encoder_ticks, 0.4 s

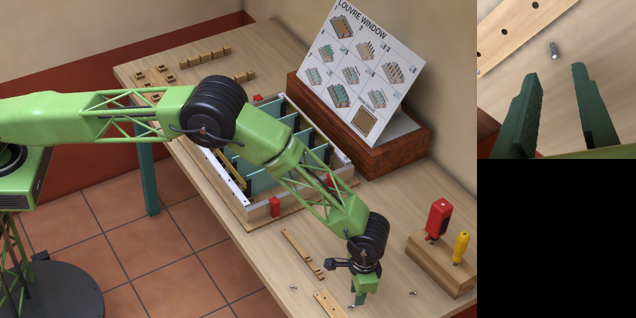R joints 18 67 65 0 48 153, 1032 -323 30, 0 0 -100, -15 99 0, 30. Torso joints 749. Base. Camera 754 -1352 1493, -2 73 -69, 100 1 -1
2258,2808,2792,2050,2592,3788,30,749,0,0,2048

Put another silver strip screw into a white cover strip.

2258,2820,2790,2050,2582,3793,19,749,0,0,2048
